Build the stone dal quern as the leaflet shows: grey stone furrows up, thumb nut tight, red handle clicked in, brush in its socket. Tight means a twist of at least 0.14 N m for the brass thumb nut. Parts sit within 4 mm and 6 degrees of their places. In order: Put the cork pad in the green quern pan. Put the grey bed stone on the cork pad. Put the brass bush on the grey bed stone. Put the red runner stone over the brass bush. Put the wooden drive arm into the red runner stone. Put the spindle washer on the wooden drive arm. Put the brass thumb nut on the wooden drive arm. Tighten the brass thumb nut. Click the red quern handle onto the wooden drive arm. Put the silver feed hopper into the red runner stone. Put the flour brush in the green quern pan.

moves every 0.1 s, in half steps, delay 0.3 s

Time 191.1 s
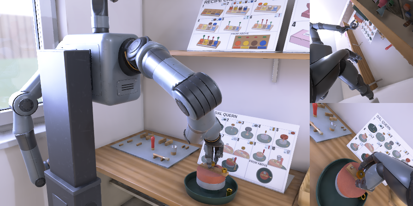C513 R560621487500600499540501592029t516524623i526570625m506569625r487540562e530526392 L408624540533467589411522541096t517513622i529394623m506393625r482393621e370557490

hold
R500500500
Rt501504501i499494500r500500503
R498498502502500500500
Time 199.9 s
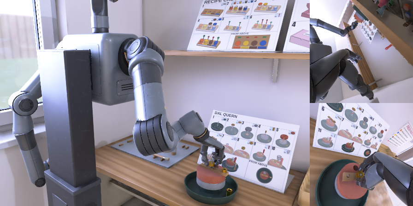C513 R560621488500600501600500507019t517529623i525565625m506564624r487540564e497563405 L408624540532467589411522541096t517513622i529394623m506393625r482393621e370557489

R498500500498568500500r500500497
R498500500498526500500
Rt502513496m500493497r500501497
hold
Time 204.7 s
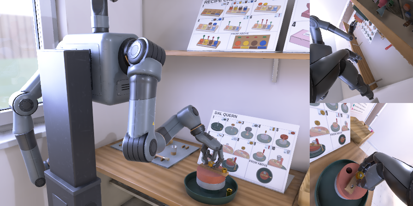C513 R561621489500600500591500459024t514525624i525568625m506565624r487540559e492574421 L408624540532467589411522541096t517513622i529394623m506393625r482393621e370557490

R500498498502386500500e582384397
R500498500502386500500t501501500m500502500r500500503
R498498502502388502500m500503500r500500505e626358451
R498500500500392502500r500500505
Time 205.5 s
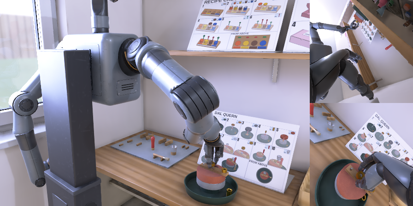C513 R561621488500600500541500591029t516524623i526570625m506569624r487540564e530528392 L408624540532467589411522541096t517513622i529394623m506393625r482393621e370557490

hold
hold
R500502500500502502500t500503500i500496500m500497500
R496502499498504502500t500504500i500495500m500496500
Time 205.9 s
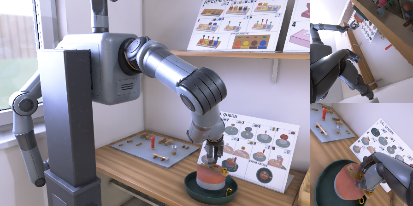C513 R560621488500600500538499592029t516524623i526570625m506569624r487540566e530527392 L408624540532467589411522541096t517513622i529394623m506393625r482393621e370557490

R496502499498516500500i500495500m500496500
R498500498500532500500t500503500m500495500e452546491
R498500498500562500500t500498500i500501500m500498500e420578494
R500502500500592500500t501504499i500497499m500498499e387614513
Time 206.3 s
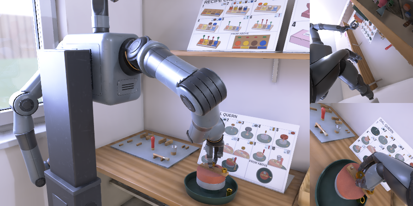C513 R560621488499600500544501590022t516527623i525566625m506566624r487540566e528529391 L408624540532467589411522541096t517513622i529394623m506393625r482393621e370557490

R500502500500608500500t502510498i499493498m500496498r500500497
R500500502498612500500t502515496i499491497m500494497e392628575
R500500502498614498500i499491498r500500497
R502500502498614498500i499490498m500494498r500500497e436602617
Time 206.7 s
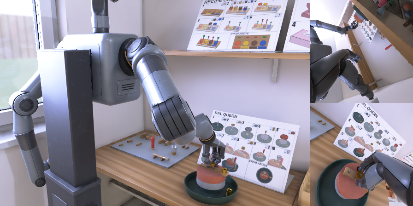C513 R560621488499600501587501548020t517528623i525566625m506564624r487540566e506551395 L408624540532467589411522541096t517513622i529394623m506393625r482393621e370557490

R502500502498612500500i499491498r500500497
R502500502498606500500r500500497e481568628
R500500502498570500500m500496499r500500497
R500500502498528500500e507512533
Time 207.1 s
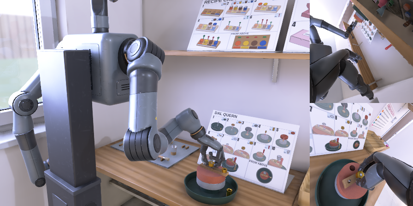C513 R560621488499600501594501466018t516529623i525564625m506563624r487540561e491573419 L408624540532467589411522541096t517513622i529394623m506393625r482393621e370557490

hold
Rt502511497i499493498r500501499
Rt502507499i500495499m500498499r500501499
R500498502498498500500t501503500i500498500m500499500
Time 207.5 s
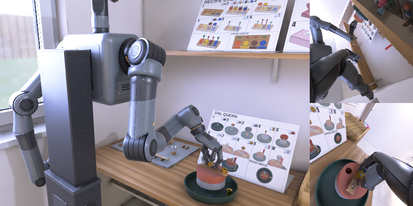C513 R561621488499600500579501438018t516529623i525564625m506563624r487540558e491577429 L408624540532467589411522541096t517513622i529394623m506393625r482393621e370557490

R502498502498496500500t500500499i500501500m500501500r500499501
R500498500500484500500t500499500m500501500r500499501
R500498500500470500500t500499500i500502500m500502500
R500500498500438500500t500498500i500502500m500502500
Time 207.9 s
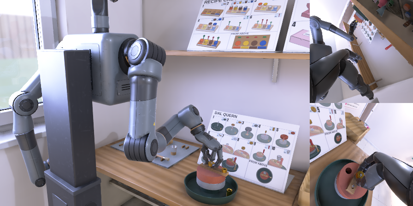C513 R561621488499600499579500439021t515527623i525565625m506564624r487541558e491578429 L408624540532467589411522541096t517513622i529394623m506393625r482393621e370557490

R500500498502406500500t500498500i500502500m500503500e533436384
R499500496502390500500
R497500496502388500500i500502500m500502500r500500503e564394385
R498498498502388500500t501500500m500502500r500500505
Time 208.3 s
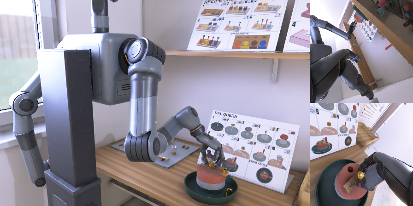C513 R561621488500600499598500480026t515525623i525568625m506567624r487540559e495570413 L408624540532467589411522541096t517513622i529394623m506393625r482393621e370557490

R498498500502386502500r500500505
R498498502500388502500t501499500r500500505e627358459
R500498500502394502500
R502498498502430502500
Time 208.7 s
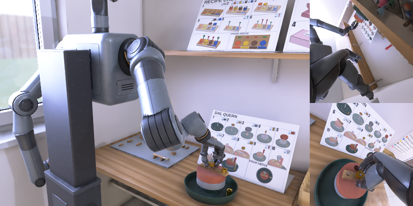C513 R560621488500600499579501561028t516525623i526569625m506569624r487540563e512545393 L408624540532467589411522541096t517513622i529394623m506393625r482393621e370557490

R504498499502474500500
hold
R498498498500500500500
hold
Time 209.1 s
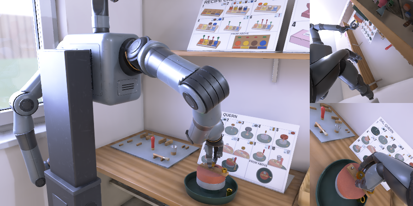C513 R560621488500600500539500592029t517524623i526570625m506570624r487540566e532525392 L409624540532467589411522541096t517513622i529394623m506393625r482393621e370557490

Rt500501500i500497499m500499500
Rt500504500i499493499m500495500
R502502500500502502500i499494500
R500502498500512502500t500503500i500501500m500495500
